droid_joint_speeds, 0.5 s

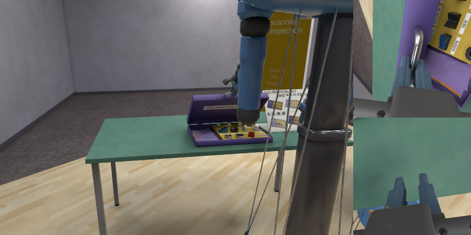R joints 16 -13 118 5 -86 -15, 416 -289 128, 34 0 -94, 0 -100 0, 22. L joints -17 -5 135 -11 -90 -77, 487 141 298, 66 1 -75, -75 -1 -66, 10. Torso joints 790. Base. Camera -931 660 594, 95 -12 -29, -13 -99 -1

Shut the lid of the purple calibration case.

[0.00, 0.00, 0.00, 0.00, 0.00, 0.00, 0.76, -0.16, -0.47, -0.01, -0.16, 0.55, 0.24, 0.92, 0.000, 0.000, 0.000, 0.000]
